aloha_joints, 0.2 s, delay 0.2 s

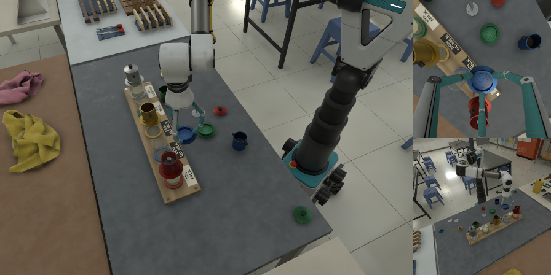R joints 106 44 -116 92 100 -74 -42, 631 -283 148, 0 1 -100, 6 100 1, 54, tips 0 -33 199, 29 17 199, -29 16 199. Torso joints 402. Base. Camera 998 184 860, -44 -44 -78, -69 73 -2
[1.841, 0.774, -2.020, 1.614, 1.747, -1.296, -0.741, 0.31, 0.000, -0.033, 0.199, 0.029, 0.017, 0.199, -0.029, 0.016, 0.199, 0.402, 0.000, 0.000, 0.000]

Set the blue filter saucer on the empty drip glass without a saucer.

[1.750, 0.704, -1.976, 1.270, 1.777, -1.323, -0.999, 0.22, 0.000, -0.026, 0.198, 0.019, 0.010, 0.197, -0.019, 0.012, 0.197, 0.402, 0.000, 0.000, 0.000]
